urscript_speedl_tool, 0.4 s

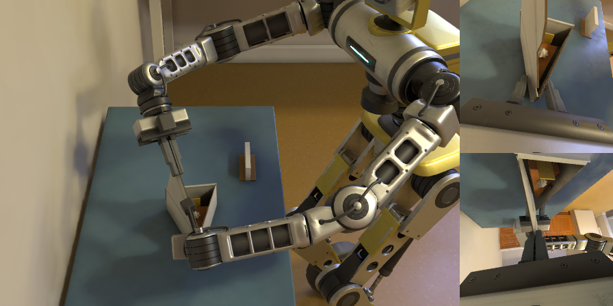R -107 907 1051, 33 62 -71, 89 5 45, 1. L -65 1047 981, -10 66 74, 99 0 13, 34. Base. Camera 1835, 0 63 77, 100 0 0

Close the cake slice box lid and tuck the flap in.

speedl(in_tool([0.000, 0.014, 0.000, 0.06, 0.01, -0.32]), a=5) # right
rq_move(255) # right
speedl(in_tool([0.000, 0.000, 0.000, 0.00, 0.00, 0.00]), a=5) # left
rq_move(189) # left
set_base([0.000, 0.000, 0.000])
